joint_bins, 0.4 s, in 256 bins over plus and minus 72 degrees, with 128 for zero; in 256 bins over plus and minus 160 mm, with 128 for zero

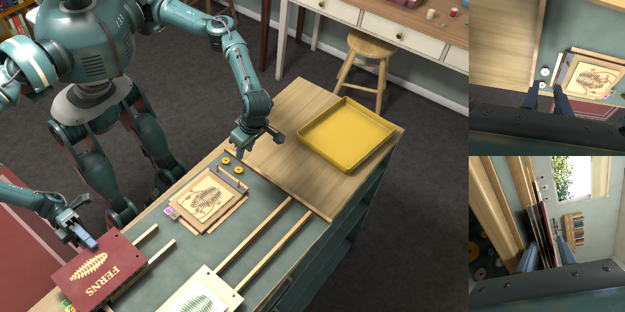R joints 51 78 -110 112 -68 -67 53, 444 -385 50, 100 -2 0, 0 1 100, 38. L joints 94 5 -99 41 105 -96 34, 577 75 136, -18 1 -98, -4 -100 0, 29. Torso joints 410. Base. Camera 1084 -568 1085, -42 49 -76, 76 64 0

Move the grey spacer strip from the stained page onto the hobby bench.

126 130 127 130 126 126 128 88 127 131 128 141 125 136 137 72 128 128 128 128
